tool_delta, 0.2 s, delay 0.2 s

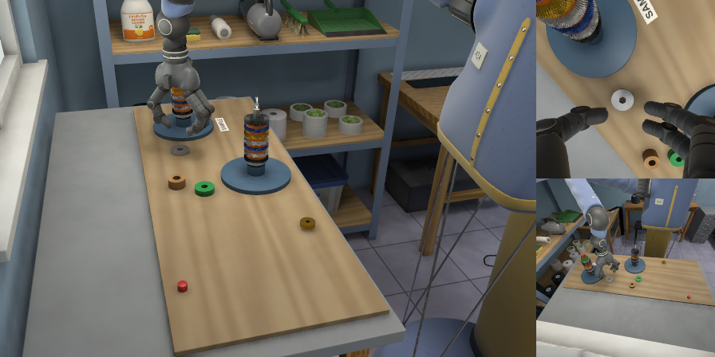R -208 586 1229, 0 100 0, 92 -1 -38, 51, tips 0 -37 161, 15 36 163, -15 36 163. Base. Camera 668, 1 51 86, 100 -2 0

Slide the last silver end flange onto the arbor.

R502492546501500495501t500500501i500500500m500500500 B500500500
